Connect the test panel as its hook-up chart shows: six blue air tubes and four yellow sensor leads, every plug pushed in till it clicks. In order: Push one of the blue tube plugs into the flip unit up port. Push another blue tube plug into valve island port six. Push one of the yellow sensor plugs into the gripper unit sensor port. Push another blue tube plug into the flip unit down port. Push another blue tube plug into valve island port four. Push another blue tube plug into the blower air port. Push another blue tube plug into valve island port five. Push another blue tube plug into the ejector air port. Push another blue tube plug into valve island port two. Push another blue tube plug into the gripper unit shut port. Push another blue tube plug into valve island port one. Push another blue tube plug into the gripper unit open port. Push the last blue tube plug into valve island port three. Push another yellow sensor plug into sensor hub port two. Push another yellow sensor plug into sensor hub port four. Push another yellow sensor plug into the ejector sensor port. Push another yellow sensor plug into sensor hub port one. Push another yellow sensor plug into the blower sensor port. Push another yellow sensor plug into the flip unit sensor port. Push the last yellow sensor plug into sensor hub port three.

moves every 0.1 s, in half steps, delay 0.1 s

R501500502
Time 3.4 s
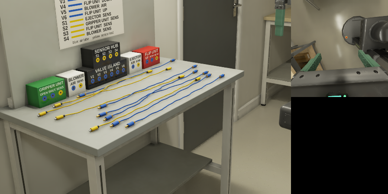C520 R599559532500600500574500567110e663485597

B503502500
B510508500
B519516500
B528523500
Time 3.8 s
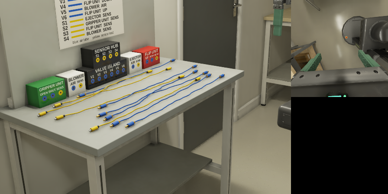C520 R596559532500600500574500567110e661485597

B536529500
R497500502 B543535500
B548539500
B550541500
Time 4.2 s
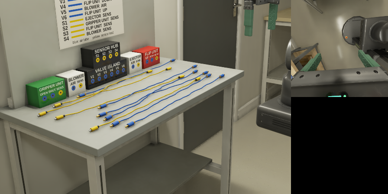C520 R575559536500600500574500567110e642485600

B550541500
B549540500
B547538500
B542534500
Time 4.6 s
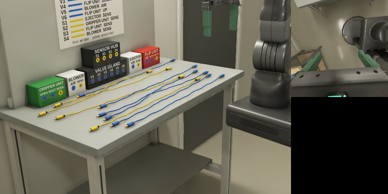C520 R547559540500600500574500567110e615485604

B535529500
B527522500
B518514500
B508507500
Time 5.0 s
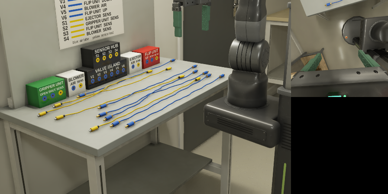C520 R529559543500600500574500567110e595485608

hold
hold
hold
hold
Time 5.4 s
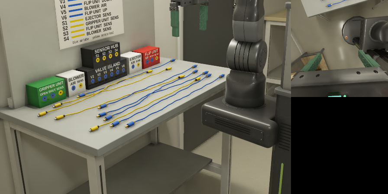C520 R528559543500600500574500567110e592485608

hold
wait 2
R501506502e500506500
R501520502e500522500
R499536503e500536500
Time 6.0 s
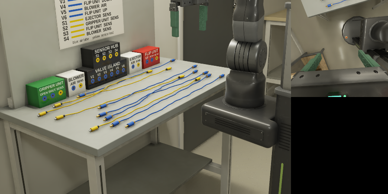C520 R528559543500600500574500567110e592485608

R499548503e499542498
R501550502e499542498
R501546502e500542500
R501544502e500542500
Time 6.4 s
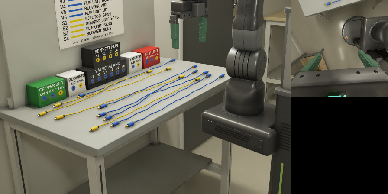C520 R528569543500600500574500567110e592493608

R499540503e500542500
R498538501e500542500
R500528500e501542502
R501514502e501528502
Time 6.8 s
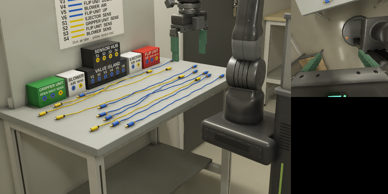C520 R528578543500600500574500567110e592502608

hold
hold
hold
hold
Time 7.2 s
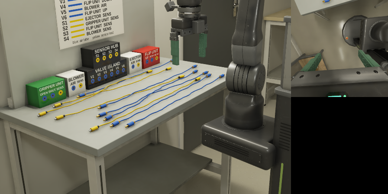C520 R528580543500600500574500567110e592506608

R500504521500500500460
R502508545500502500460
R503512574500504500460
R502516593501506502500
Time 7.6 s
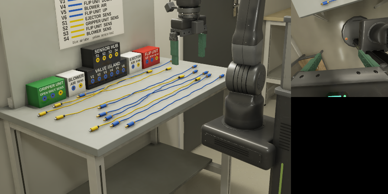C520 R528581549500600500575500566110e594506610

R504518604502508503500
R504520608504512502460
R502520609505516504460
R502520609506520503476
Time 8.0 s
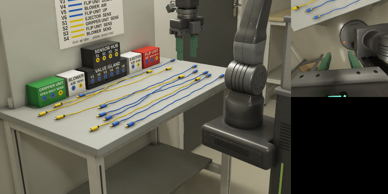C520 R529585571499600501580501560039e605508618

R502518609506520503500
R502518609506520503500
R502520609506520503500
R503520611506520503500
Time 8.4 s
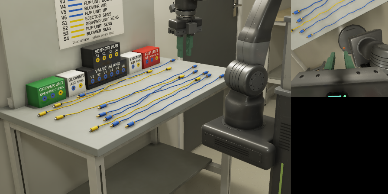C520 R529589594497600504588501548025e617511616

R502520609506522503500
R502520609506522503500
R500520610507520505500
R500518606508518502500
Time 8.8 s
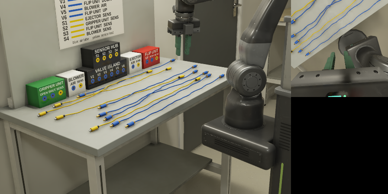C520 R530594617495600508594502534025e621511605

R501512571507512501500
R499504531
R499500507503502501500
hold
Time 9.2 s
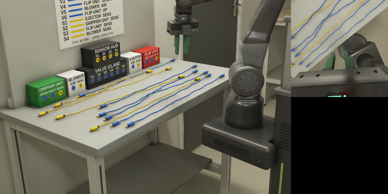C520 R530596629495599511596502527025e617510597

hold
R489502518
R477506536
R461508561500504500500
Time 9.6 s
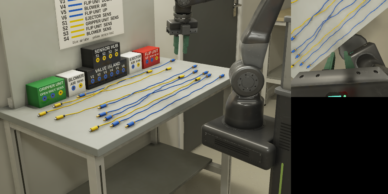C520 R529596631495599512596502527025e616509597

R453510579503510501500
R454514593505514502500
R459516599505516502500
R470516605505520502500
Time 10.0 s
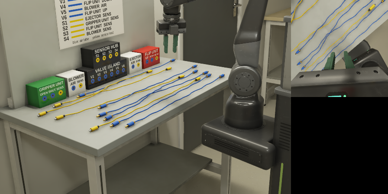C520 R519599649496599514598502519025e598506597

R478516607506520503500
R489518607508520502500
R499518608507520501500
R508518608507522501500
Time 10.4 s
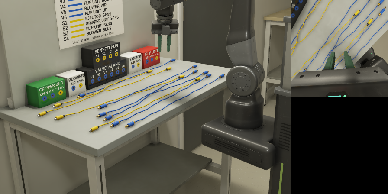C520 R515603671497598518600502505025e581506604

R514520607507522501500
R519520606507520501500
R519520606507520501500
R519518606507520501500
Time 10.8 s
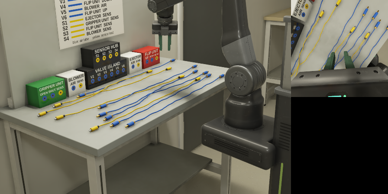C520 R518607694500598522599503489025e570508615

R519518606507520501500
R519518606509520500500
R518520605509520500500
R518520605507522501500
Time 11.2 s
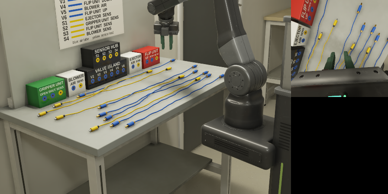C520 R522611717503597526597503475025e562512629

R520518604506522499500
R520518604508520498500
R520518604508520498500
R518518605506520499500
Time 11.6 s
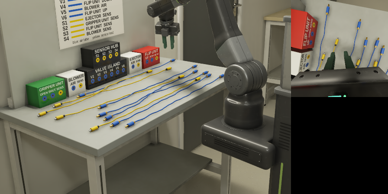C520 R526616740508595529592504460025e555520645

R518518605506520499500
R520518604508520498500
R519520602508520498500
R516524601505520497500
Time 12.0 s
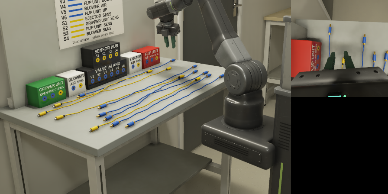C520 R530620763514594531585505447025e551532661

R518528600505518497500
R516538594506514499500
R513546580504510500500
R507546553
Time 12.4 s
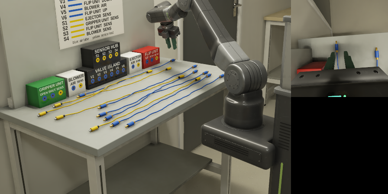C520 R533628784519593532578505437025e548549678

R503538526
R499520507
hold
hold
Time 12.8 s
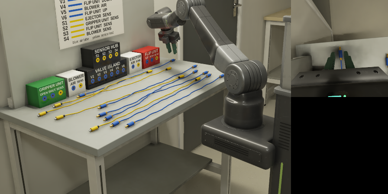C520 R534635790520593532577505436025e546559685

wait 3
R500496496
hold
R500496496
hold
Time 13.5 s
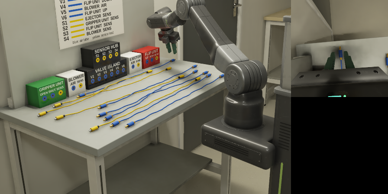C520 R534635790520593532577506437025e546559685

hold
R501522497
R501546497
R501554497
R499544498
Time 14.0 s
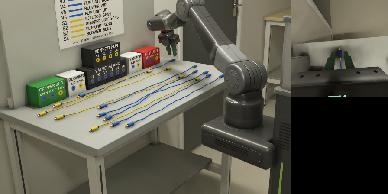C520 R534640790520593532577505437025e546561685

R499528498
R499512498
R501504497
R501506497
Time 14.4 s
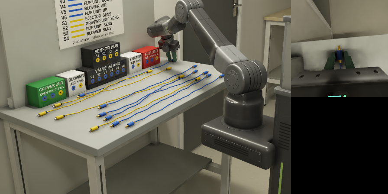C520 R533646790520593532577505437025e545563687

hold
R501508497499500498475
hold
hold
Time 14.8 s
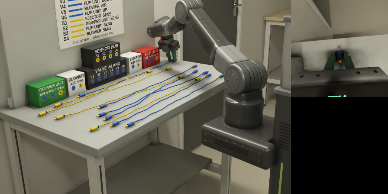C520 R533646790521592532577505437025e545563687

hold
hold
hold
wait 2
R498486497
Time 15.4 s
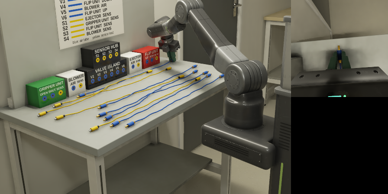C520 R534646790521592532577504436012e545564687

R499464494
R498438485501490502500
R497426474500480500500
R496434468499472498500
